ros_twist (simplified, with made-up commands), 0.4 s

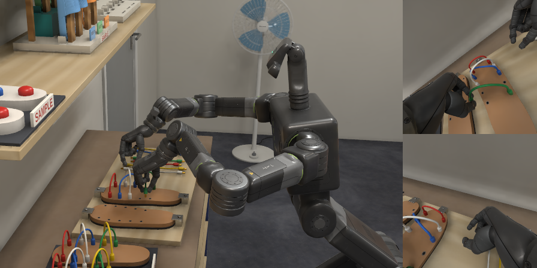R 600 -67 85, 7 47 -88, 99 -15 -1, 10, tips 15 29 124, 15 64 126, 6 44 74, -10 40 66, -21 39 59. L 540 132 86, 2 -1 -100, -100 3 -2, 0, tips 15 -36 124, 16 -57 125, 6 -45 63, -10 -43 56, -22 -42 51. Base. Camera 469 1746 911, -6 -93 -37, -100 5 3

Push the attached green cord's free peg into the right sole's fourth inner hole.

right_twist: {linear: {x: 0.000, y: 0.000, z: 0.000}, angular: {x: 0.00, y: 0.00, z: 0.00}}
right_gripper: {position: 0.010}
right_thumb: {thumb_x: 0.000, thumb_y: 0.000, thumb_z: 0.000}
right_index: {index_x: 0.000, index_y: 0.000, index_z: 0.000}
right_middle: {middle_x: 0.000, middle_y: 0.000, middle_z: 0.000}
right_ring: {ring_x: 0.000, ring_y: 0.000, ring_z: 0.000}
right_little: {little_x: 0.000, little_y: 0.000, little_z: 0.000}
left_twist: {linear: {x: 0.025, y: -0.032, z: -0.007}, angular: {x: -0.65, y: 0.03, z: 0.02}}
left_gripper: {position: 0.000}
left_thumb: {thumb_x: 0.000, thumb_y: 0.000, thumb_z: 0.000}
left_index: {index_x: 0.000, index_y: 0.000, index_z: 0.000}
left_middle: {middle_x: 0.000, middle_y: 0.000, middle_z: 0.000}
left_ring: {ring_x: 0.000, ring_y: 0.000, ring_z: 0.000}
left_little: {little_x: 0.000, little_y: 0.000, little_z: 0.000}
cmd_vel: {linear: {x: 0.000, y: 0.000}, angular: {z: 0.000}}
